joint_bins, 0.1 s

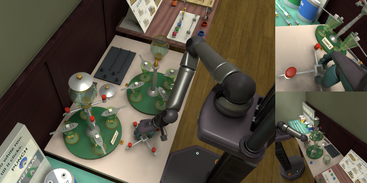R joints 46 107 38 116 -1 -51 -84, 380 113 28, 0 0 -100, 91 42 0, 32, tips 15 22 124, 24 70 126, 7 68 125, -10 41 57, -21 40 52. Torso joints 855. Base. Camera 143 721 1335, 25 -53 -81, -89 -45 2

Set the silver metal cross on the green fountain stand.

133 114 131 136 136 134 126 45 129 130 127 128 128 128 128 128 128 127 129 128 128 128 128 128 128 128 128
